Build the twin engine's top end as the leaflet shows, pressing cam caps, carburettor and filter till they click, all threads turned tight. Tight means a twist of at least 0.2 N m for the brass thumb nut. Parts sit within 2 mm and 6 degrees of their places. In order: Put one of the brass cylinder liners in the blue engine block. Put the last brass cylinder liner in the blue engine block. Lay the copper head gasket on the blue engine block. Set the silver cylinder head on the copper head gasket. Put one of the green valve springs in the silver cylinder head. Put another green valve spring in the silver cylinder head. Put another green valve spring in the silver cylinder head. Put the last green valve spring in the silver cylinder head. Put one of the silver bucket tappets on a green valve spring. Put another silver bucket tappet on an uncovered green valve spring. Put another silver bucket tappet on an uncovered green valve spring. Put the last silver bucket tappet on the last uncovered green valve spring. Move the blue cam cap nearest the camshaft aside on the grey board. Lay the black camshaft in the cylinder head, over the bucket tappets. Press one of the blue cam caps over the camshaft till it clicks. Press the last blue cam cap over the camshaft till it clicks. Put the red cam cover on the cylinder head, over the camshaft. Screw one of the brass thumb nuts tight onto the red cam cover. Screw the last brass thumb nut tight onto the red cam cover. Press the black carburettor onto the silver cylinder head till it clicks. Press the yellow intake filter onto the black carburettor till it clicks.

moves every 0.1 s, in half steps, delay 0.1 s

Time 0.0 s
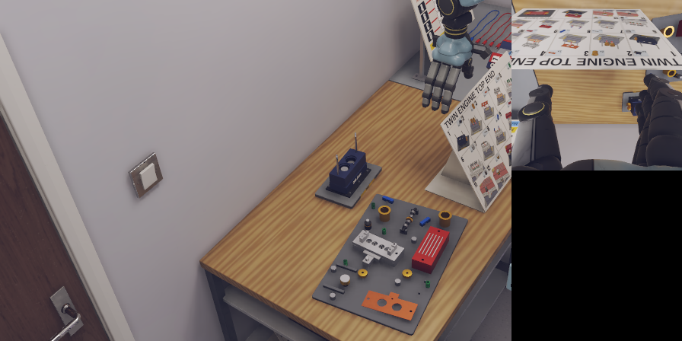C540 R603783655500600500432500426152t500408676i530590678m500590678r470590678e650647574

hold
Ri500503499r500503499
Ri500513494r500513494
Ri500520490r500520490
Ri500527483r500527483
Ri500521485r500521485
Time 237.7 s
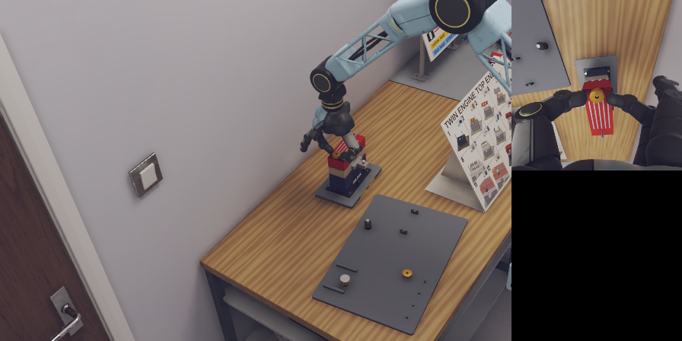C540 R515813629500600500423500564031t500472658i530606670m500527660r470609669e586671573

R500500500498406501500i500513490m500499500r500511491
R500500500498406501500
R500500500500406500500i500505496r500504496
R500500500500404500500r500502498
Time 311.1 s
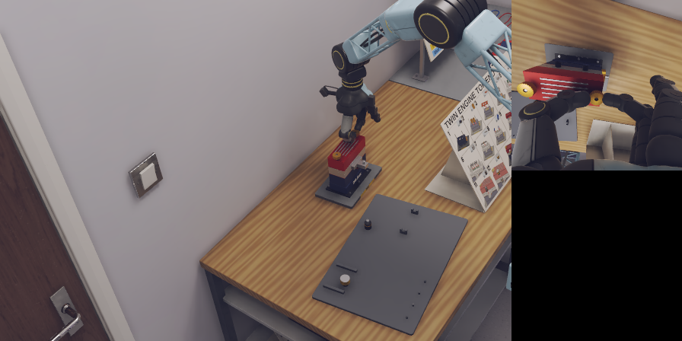C540 R531814653500600500558500582018t500478657i530599675m500519659r470600675e577677570

R501500497500600500500
R501500497502600499500i500498501
R501500497502602499500
R501500497502602499500
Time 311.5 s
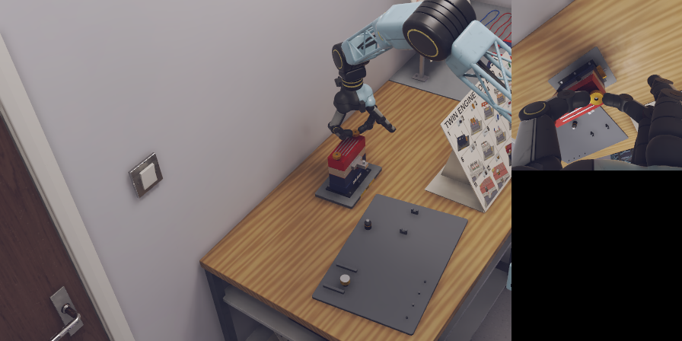C540 R532814653500600500597500525018t500478657i530596676m500519659r470606672e570680564

R501500497500600500500
R499500498500600500500
R499500498500600500500
R499498498502594499500
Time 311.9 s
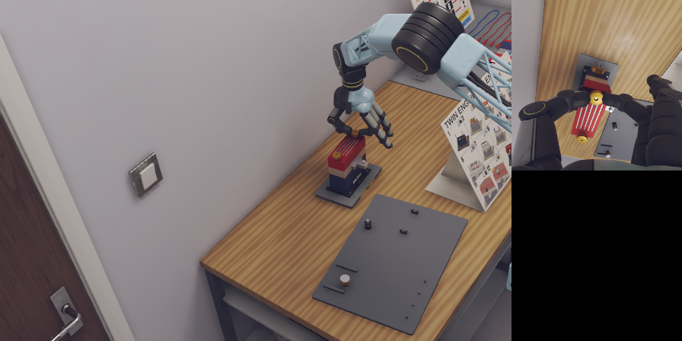C540 R532814652500600500589500455018t500478657i530595677m500519659r470606672e563684558

R499498498502562499500
hold
hold
hold
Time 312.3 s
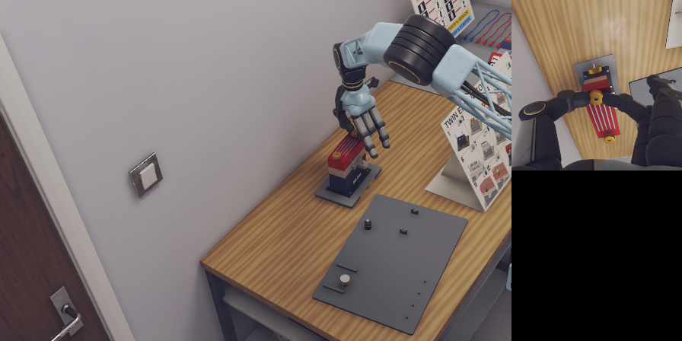C540 R532814652500600500560500420018t500478657i530595677m500519659r470606672e559687555

Rt500503499m500494498r500501499
Rt500500499m500499500r500501500
R500496500t500499500m500501500r500501500
R500496500500494500500
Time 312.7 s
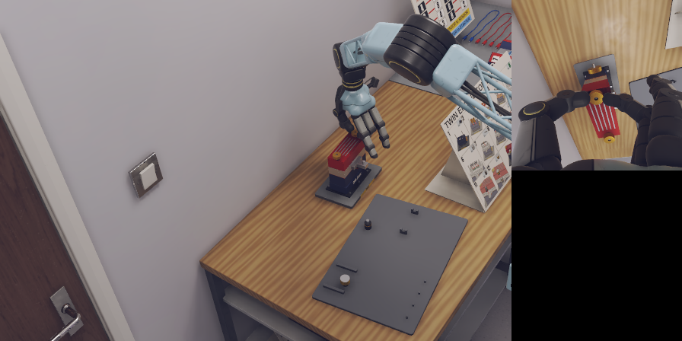C540 R532813652500600500561500421020t500477658i530595677m500520660r470605672e559687555

R500496500500460500500t500499500m500501499
R500498500499424498500t500498500
R500498500499402498500t500494500i500502499m500505500r500502499
R500500500498398501500t500496500i500516491m500505500r500508494
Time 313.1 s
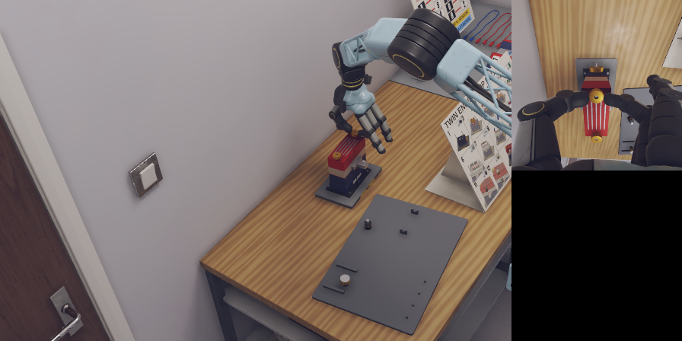C540 R531813652501600500584500446022t500475657i530595677m500521659r470605672e561685556

R500500500498398501500i500522487r500514489
R503500501500400500500i500522486m500502500r500513490
R500500500500400500500i500514489r500512491
R499500498498400501500i500508493r500507494
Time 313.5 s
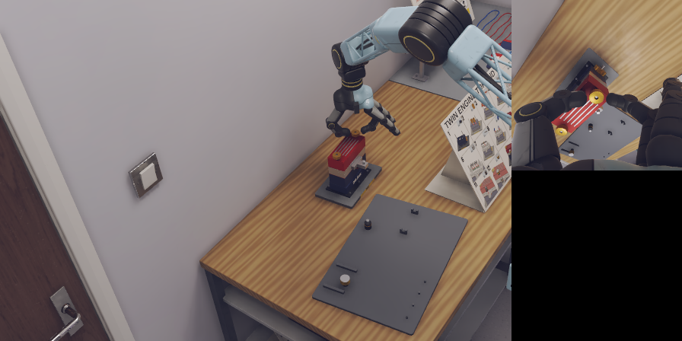C540 R531813652500600501599500514030t500472657i530618663m500526660r470618662e568681562

R500500500498400501500i500505496r500504496
R500500500500400500500r500502498
R502498499500398500500i500501499
R502500499498398501500
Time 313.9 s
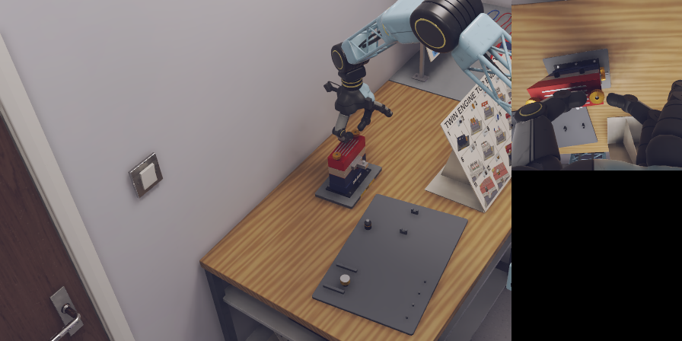C540 R531813652500600501566499575031t500472657i530624657m500526660r470624657e575677568

R501500502498400501500
R500500500500400500500i500501499
R499498498500400500500
R500498500500400500500
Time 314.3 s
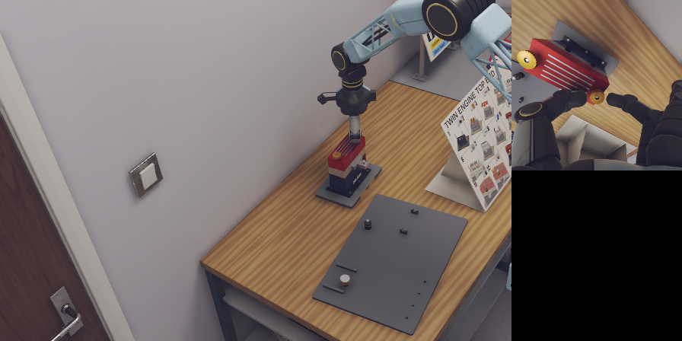C540 R532813652500600501501499600031t500472657i530624657m500526660r470624657e582675574

R501500502498400501500
R500500500498400501500
R500500500500400500500
R500500500500400500500
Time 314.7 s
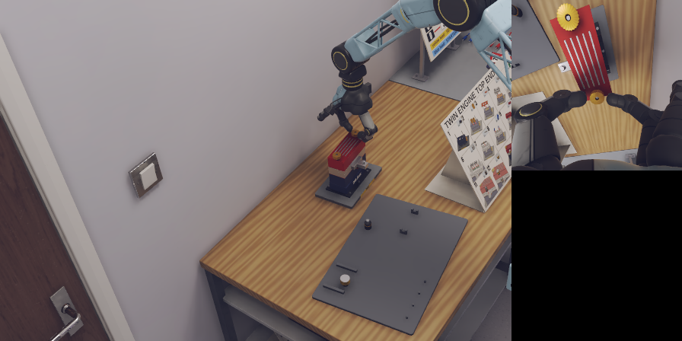C540 R531813652500600500436500576031t500472657i530624657m500526660r470624657e589674580

R500500500499400498500
R500500500497400499500
R500500500498400501500
R502500499498406501500
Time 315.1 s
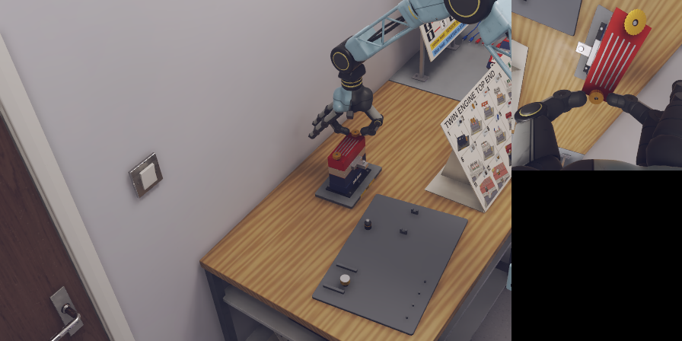C540 R531813652500600500401500516031t500472657i530624657m500526660r470624657e596675586

R502500499500438500500
hold
hold
hold
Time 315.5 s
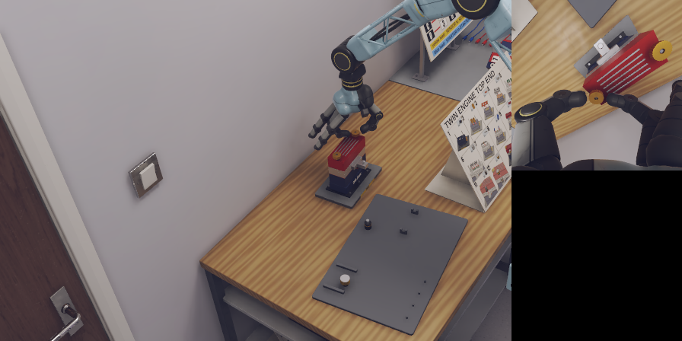C540 R532813652500600500402500480031t500472657i530624657m500526660r470624657e601675590

hold
Rt500503500m500497500
R500502500t500505500m500495500
R500504500
R500504500m500495500
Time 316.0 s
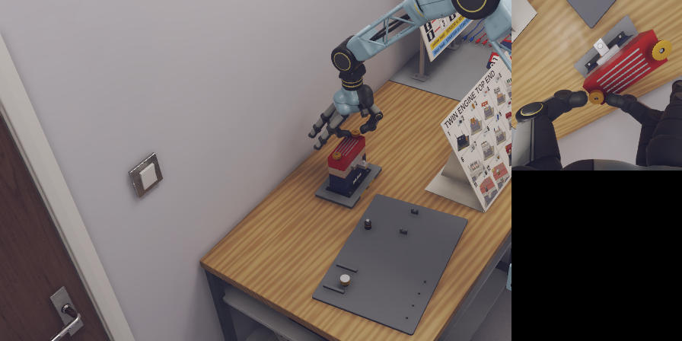C540 R532813652500600500402500480026t500474657i530624657m500524660r470624657e601675590

Rt500503500m500495500
R500500500500506500500t500499500m500499500
R500500500500538500500t500501498i500496504m500495497r500496504
R500502500500576500500t500504497i500493506m500491495r500493506
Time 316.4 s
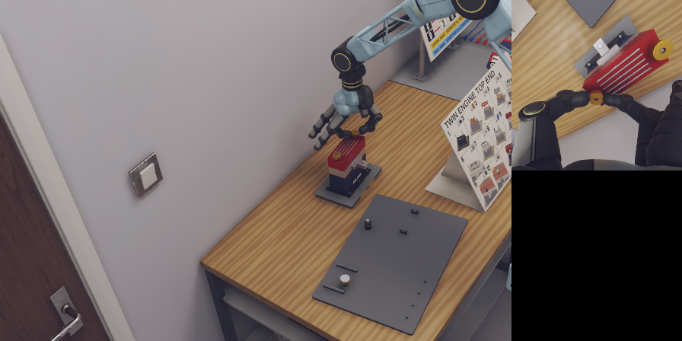C540 R532813652500600500402500482021t500476658i530624657m500520660r470624657e600676590

R500500500500598500500t500505497i500493506m500490495r500493506
R501500502500602500500t500506498i500492506m500490496r500492506
R503500501500600500500i500492506m500490496r500492506
R502500499502600499500t500506499i500492506r500492506
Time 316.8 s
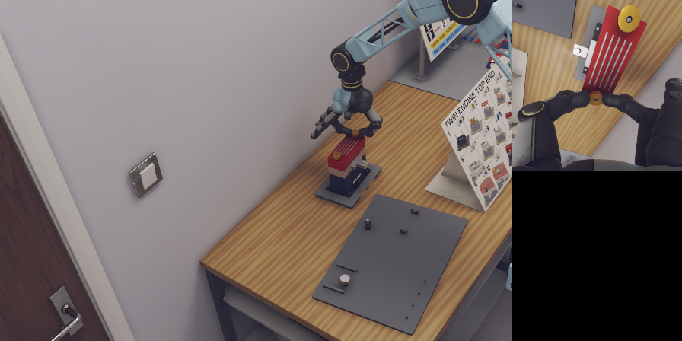C540 R531814652500600499408500540018t500477656i530617663m500519659r470617664e594675585

R502500499502600499500i500492505m500489495r500492505
R502500499502602499500i500492505r500492505
R502500499501602502500t500505498i500493504r500493504
R502500499501600502500i500493504r500493504
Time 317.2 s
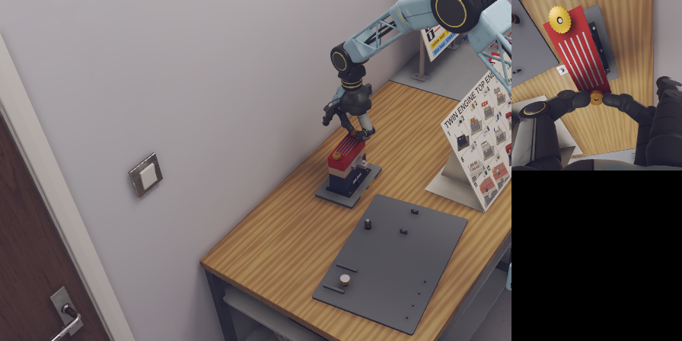C540 R531814652500600500457500590018t500478657i530607670m500519659r470607671e587675579

R503500498500600500500
R503500498500600500500i500495502r500496502
R501500497502602499500
R503500496502602499500i500496501r500497501
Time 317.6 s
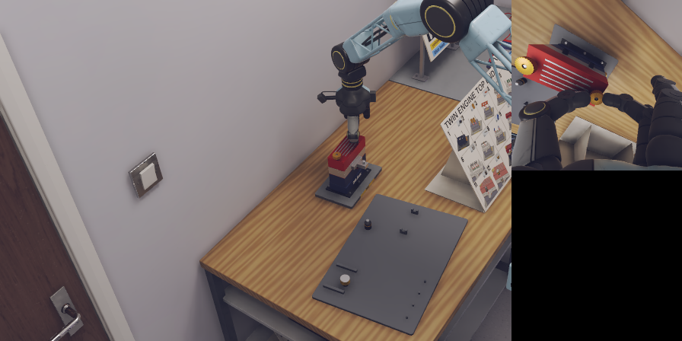C540 R531814653500600500526500597018t500478657i530600674m500519659r470600674e581676573

R501500497502600499500i500496501r500497501
R501502497500600500500
R501502497500600500500i500499501r500497501
R501500497500602500500
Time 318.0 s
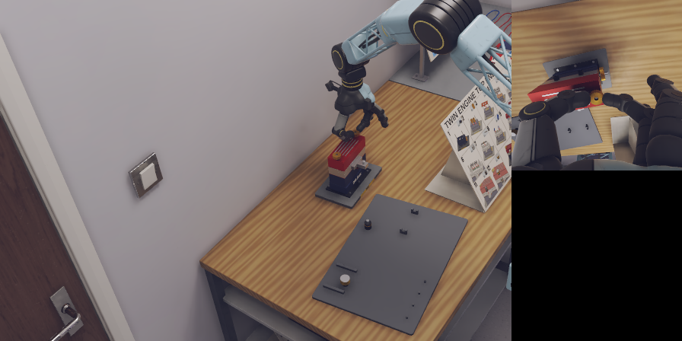C540 R532814653500600500582500557017t500478657i530594676m500519659r470596676e573678567

R501500497502600499500
R501500497502600499500
R499500498502600499500
R499500498500602500500
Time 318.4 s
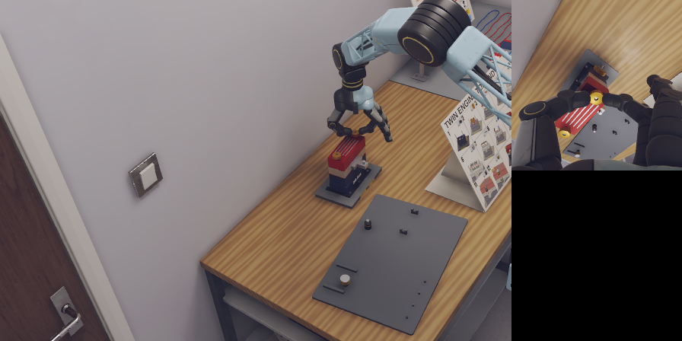C540 R532814652500600500599500489017t500478657i530595676m500519659r470594676e567682561

R499502498500602500500
R499500498500594500500e464530472
R499500498502560499500
R499500498501524497500
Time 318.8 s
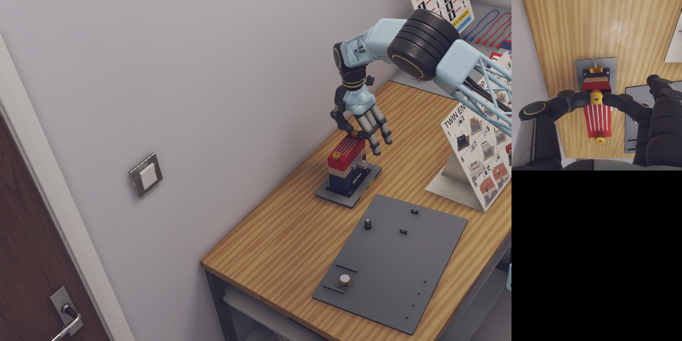C540 R532814652500600500569500428017t500478657i530594676m500519659r470594676e560686556

hold
hold
Rt500505498m500491496
R498498501t500502499m500497499
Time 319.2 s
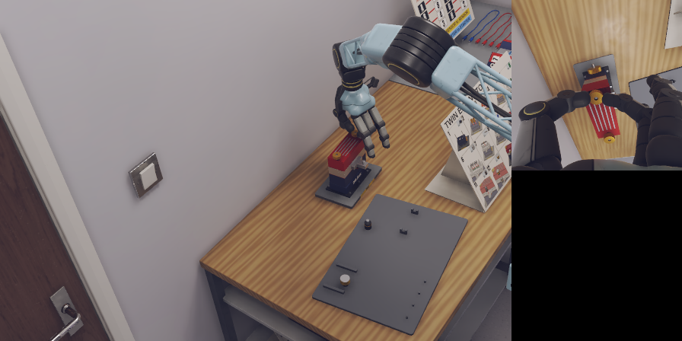C540 R532813652501600500561500421017t500478657i530594676m500518659r470594676e558688554

Rt500499500m500501500
R500498500500494500500
R500498500500460500500t500498500m500500499
R500498500498424501500m500500499
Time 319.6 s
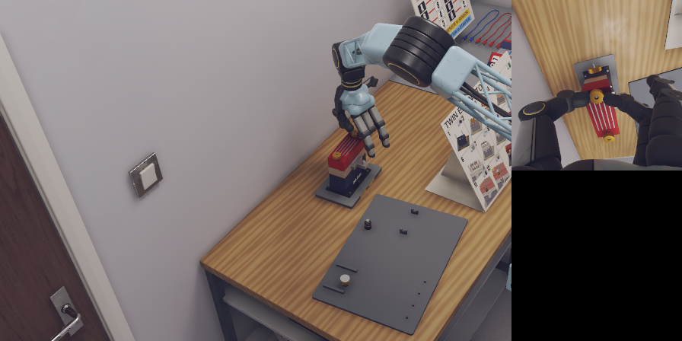C540 R531813652501600500563500423020t500477657i530594676m500520660r470594676e558688554

R501498502498402501500t500496500m500502500
R500500500500398500500t500495500i500510495m500506500r500510495
R500500500500398500500i500519490r500519489
R499500498500400500500i500519489r500520488
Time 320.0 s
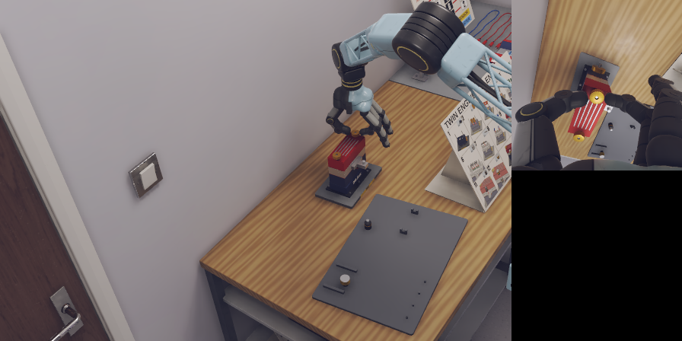C540 R531813652501600500598500479028t500473657i530600674m500524660r470599674e564683559

R501500502498400501500i500515490m500501500r500518488
R500500500498400501500t500500501i500510492r500513491
R502498499498398501500t500500501i500509493r500508494
R502498499500398500500r500504497
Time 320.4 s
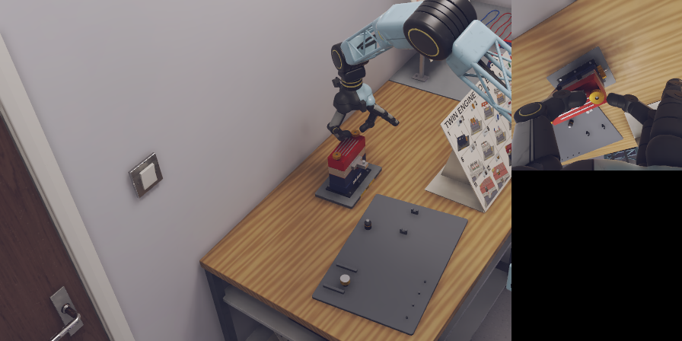C540 R531813652500600500588500547032t500471657i530619662m500526660r470622659e571679565

R500498500500400500500i500505496
R500500500498400501500r500501499
R500500500498400501500
R500500500500400500500i500501499
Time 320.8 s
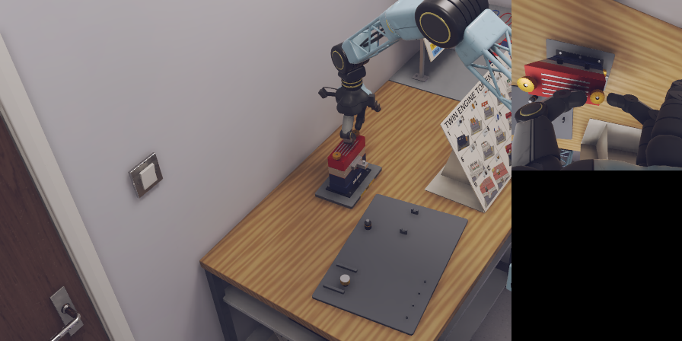C540 R531813652500600500535500594031t500471658i530623658m500526660r470624657e578676571

R499500498500400500500
R500500500498400501500
R501500502498400501500
R501500502500400500500
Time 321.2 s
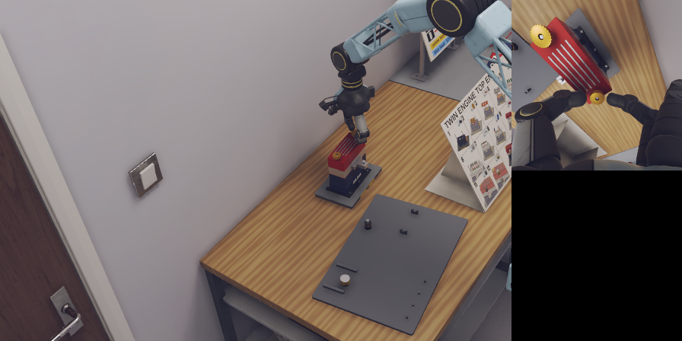C540 R531813652500600500466500594031t500472658i530623659m500526660r470625657e585675576

R499500498500400500500
R499500498500400500500
R503498501498400501500
R500500500498398501500
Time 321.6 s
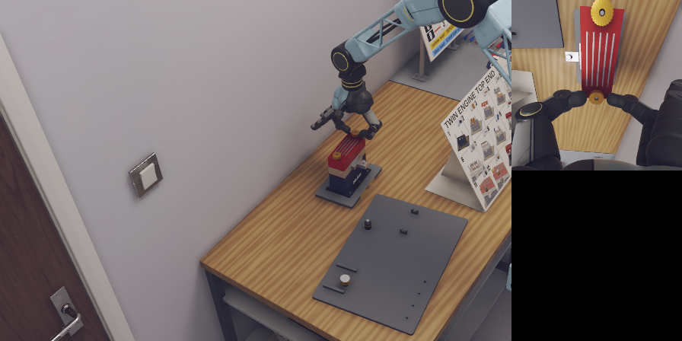C540 R531813652500600500413500549031t500472658i530623659m500526660r470625657e592674582

R500500500500400500500
R500500500500406500500
R500500500500440500500
R501500502500476500500
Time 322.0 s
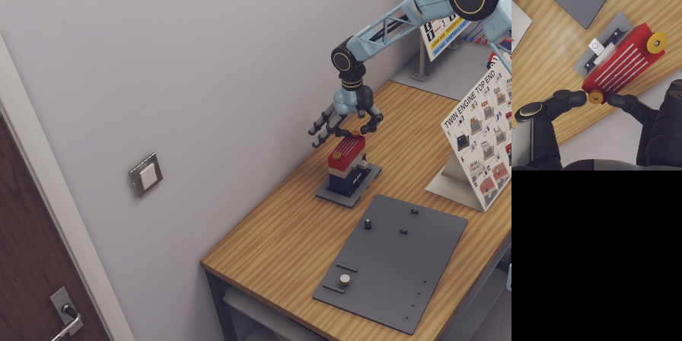C540 R531813652500600500401500484031t500472658i530623659m500526660r470625657e599675588

hold
hold
hold
R500502500t500504500m500497500
Rt500505500m500495500
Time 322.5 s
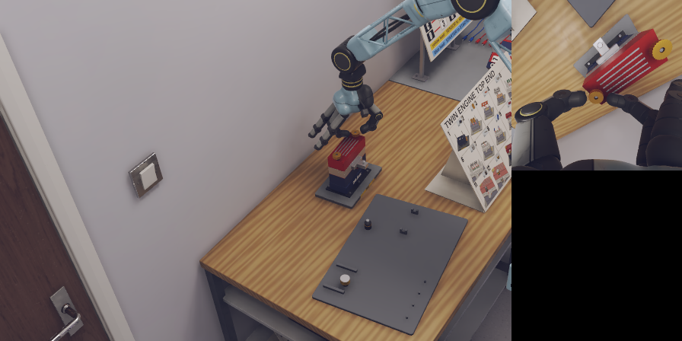C540 R531813652500600500402500480031t500472658i530623659m500526660r470625657e600675589

R500504500
Rt500503500m500495500
R502502499t500498500m500495500
R500500500500506500500t500498500m500500501
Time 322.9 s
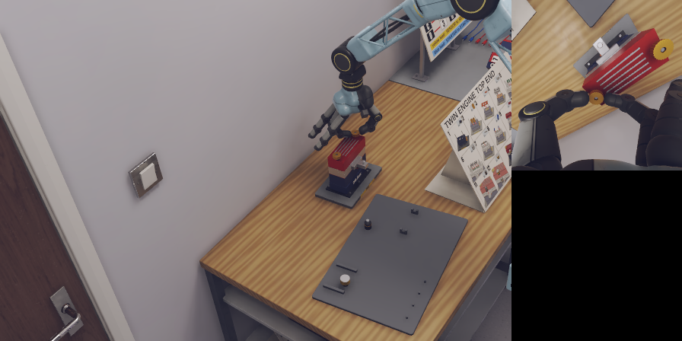C540 R531814652500600500402500480022t500476658i530623659m500521660r470625657e600676590

R500500500500538500500t500501498i500500499m500497498r500498501
R500502500500576500500t500505497i500496503m500493496r500494505
R500500500500598500500t500507497i500493506m500490495r500493506
R502500499500602500500i500493505r500492506
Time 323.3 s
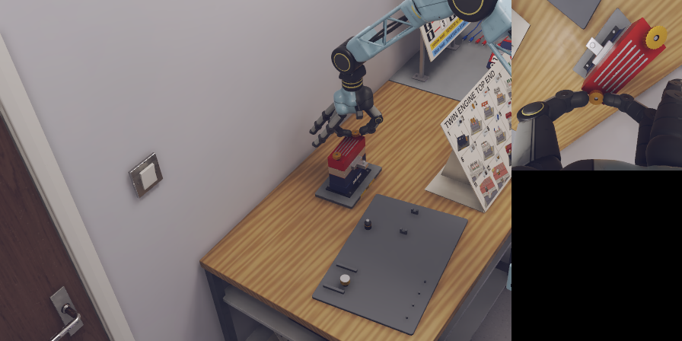C540 R531814652500600500400500505020t500476657i530619662m500519659r470622659e598675588

R502498499500600500500t500506498i500495504m500490496r500492506
R502498499500600500500t500506498i500495503m500489496r500492506
R502500499500600500500i500494504m500489495r500492505
R502500499500602500500r500492505
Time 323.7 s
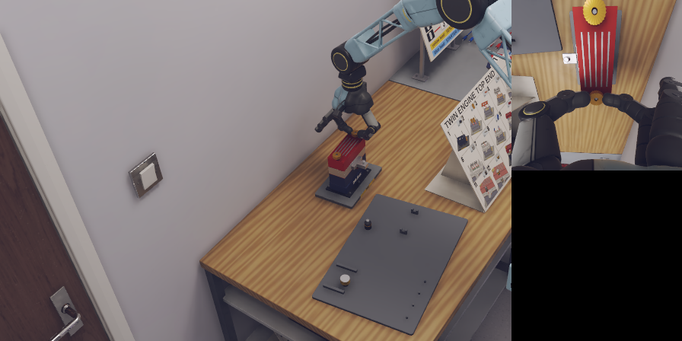C540 R531814652500600500428500569018t500478657i530611668m500519659r470612667e591675582

R502500499502602499500i500494503r500492505
R502500499502600499500r500492505
R502500499500600500500i500496502r500493504
R501500497500600500500i500494503
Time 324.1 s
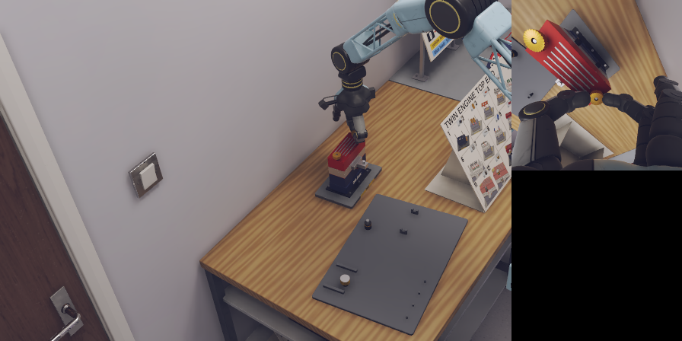C540 R531814652500600500491500600018t500478657i530603672m500519660r470603673e583675576

R501500497500602500500
R501500497502602499500
R501500497502600499500i500496501r500498500
R501500497502600499500
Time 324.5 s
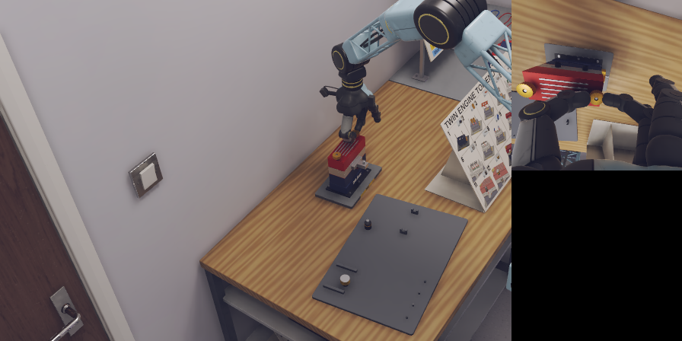C540 R531814653500600500558500581018t500478657i530598675m500519660r470598675e577677570

R501500497500600500500i500498501r500498501
R501500497500600500500
R499500498502600499500
R499500498502602499500
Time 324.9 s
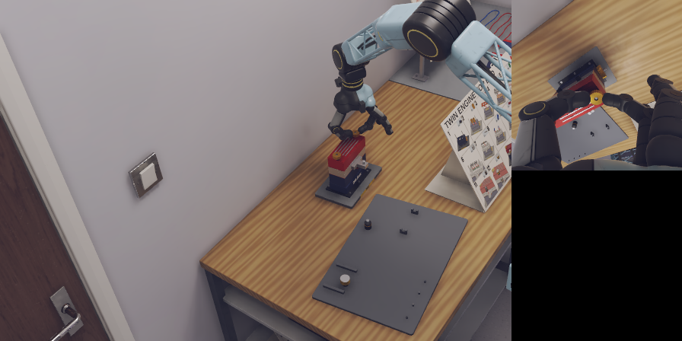C540 R532814652500600500597500524018t500478657i530595676m500519660r470596676e570680564

R499498498502602499500
R499498498500600500500
R499500498500600500500
R500500500502594499500
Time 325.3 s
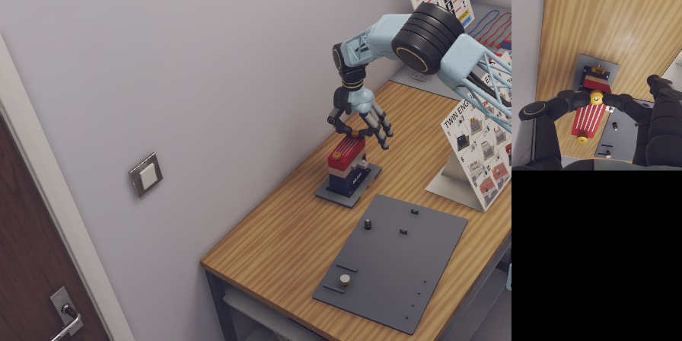C540 R532814652500600500589500455018t500478657i530595676m500519660r470596676e563684558

R500500500502562499500
hold
R500498500
hold
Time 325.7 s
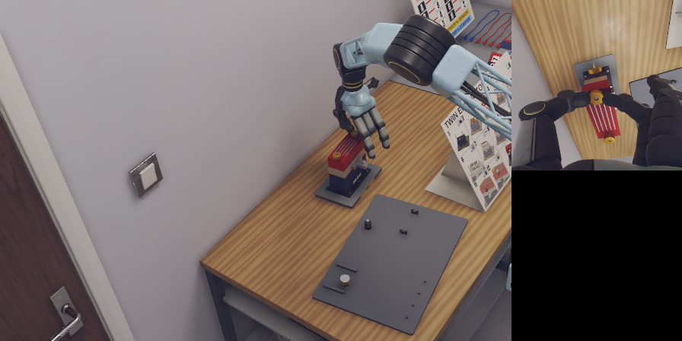C540 R532814652500600500560500420018t500478657i530595676m500519660r470596676e559687555

hold
Rt500503499m500494498
Rt500501500m500499500
Rt500499500m500501500
R500498500
Rt500499499m500500499
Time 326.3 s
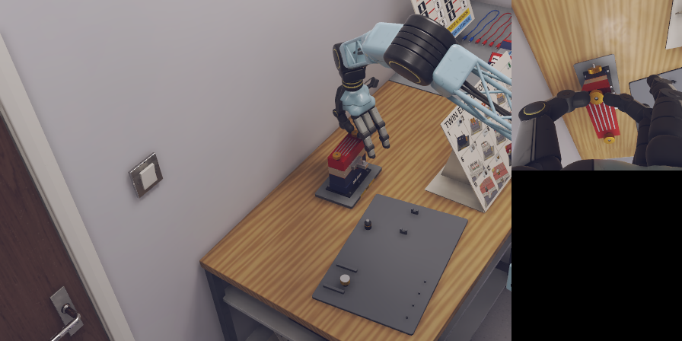C540 R532814652500600500561500421021t500477658i530595676m500521660r470596676e559687555

Rt500498499m500501499
Rt500494500i500502499m500505499r500502499
Ri500516492m500506500r500515492
Rt500497501i500519489r500517490
Ri500516490m500502501r500516490
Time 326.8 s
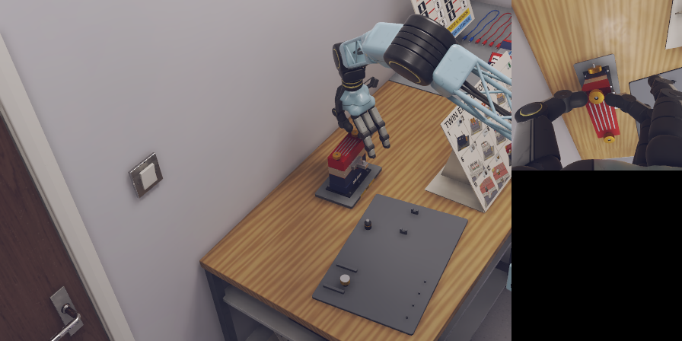C540 R531814652500600500561500421029t500472657i530600674m500525659r470600674e559687555

Ri500511492r500513490
R500498500i500511491r500512491
R500498500500480500500i500509493r500509493
R500498500500442500500e513488511
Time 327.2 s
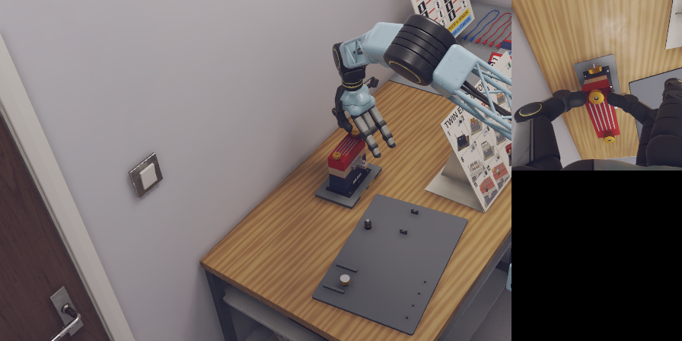C540 R532814652500600500561500421032t500471658i530619662m500527660r470619661e559687555

R500500500500412500500
R500500500499400498500i500501499
R500500500499398498500r500501499
R500498500498398501500
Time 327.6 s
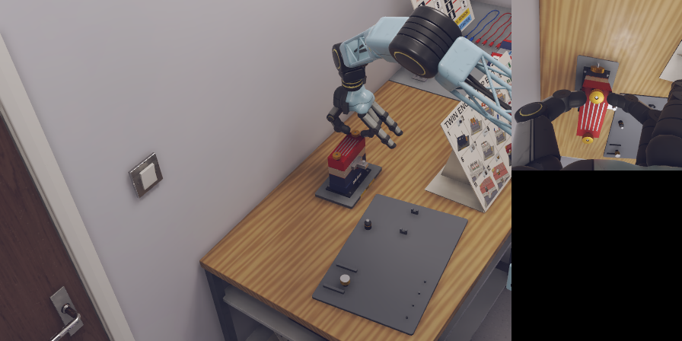C540 R532813652501600501592500461032t500471658i530624658m500527660r470624658e563684558

R502500499498400501500
R502500499498400501500
R499500498500400500500r500502498
R499500498500398500500
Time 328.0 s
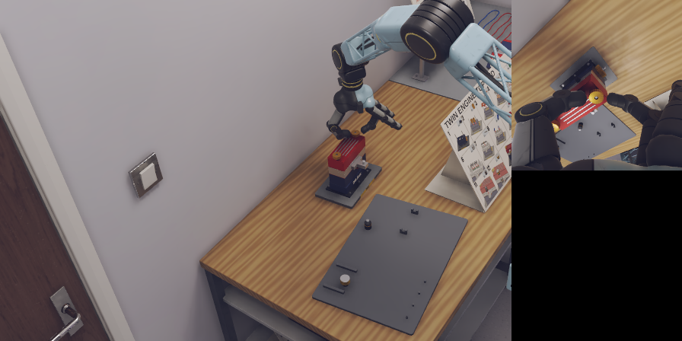C540 R532813652500600500595500531032t500471658i530624657m500527660r470623658e570680564

R500498500498400501500
R500498500498400501500
R501500502498400501500
R500500500500400500500
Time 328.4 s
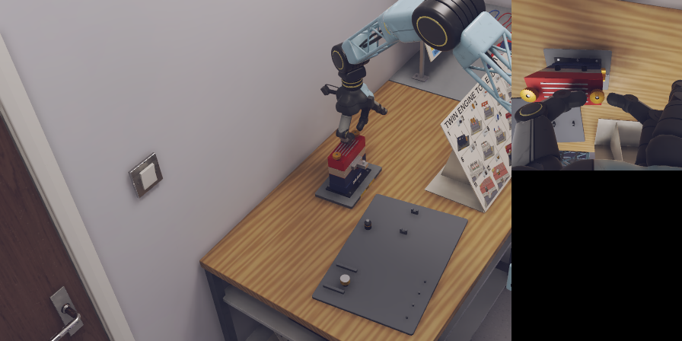C540 R532813652500600500552500586032t500471658i530624657m500527660r470623659e577677570

R500500500500400500500
R499500498498400501500
R500500500498400501500
R501500502500400500500
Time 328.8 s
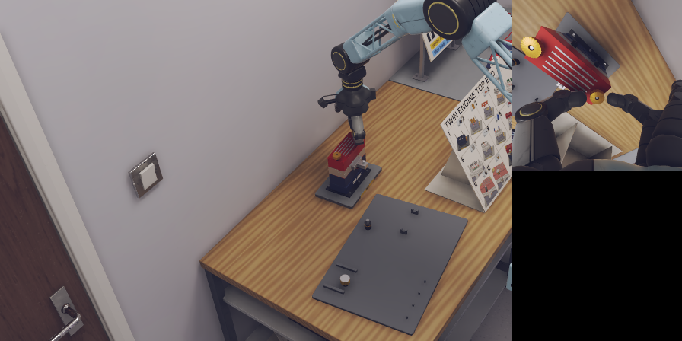C540 R531813652500600500483500599032t500471658i530624657m500527660r470623659e584675576

R500500500500398500500
R502500499500398500500
R500500500498400501500
R500500500498400501500
